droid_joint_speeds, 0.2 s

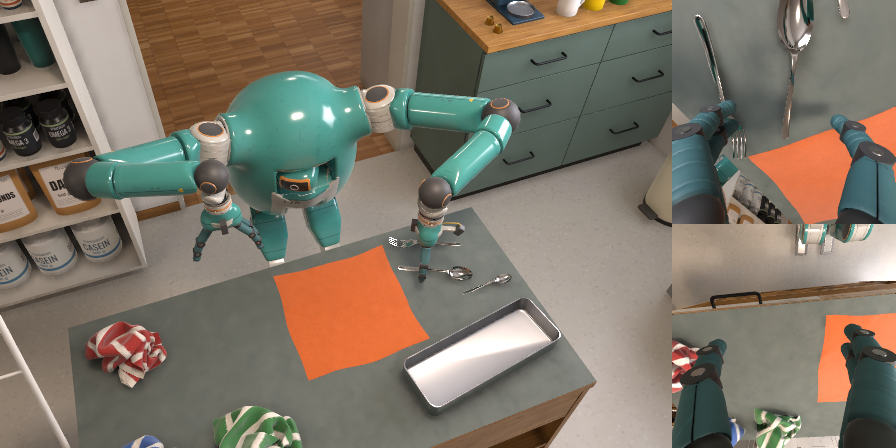R joints 119 95 -64 131 118 -98 -23, 360 -252 1006, 0 0 -100, 0 100 0, 126, tips 0 -75 146, 12 74 147, -12 74 147. L joints 118 77 -83 114 -77 85 34, 468 211 912, -1 0 -100, 89 -46 -1, 105, tips 0 62 146, 12 -60 147, -12 -60 147. Torso joints 385. Base. Camera 1274 -280 2101, -62 20 -76, 32 95 -1

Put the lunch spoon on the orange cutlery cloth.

[0.00, 0.00, 0.00, 0.00, 0.00, 0.00, 0.00, 0.00, 0.000, 0.000, 0.000, 0.000, 0.000, 0.000, 0.000, 0.000, 0.000, -0.01, -0.01, -0.01, 0.02, -0.02, -0.02, 0.02, 0.29, 0.000, -0.007, 0.004, 0.000, 0.029, 0.000, 0.000, 0.028, 0.000, 0.000, 0.000, 0.000, 0.00]
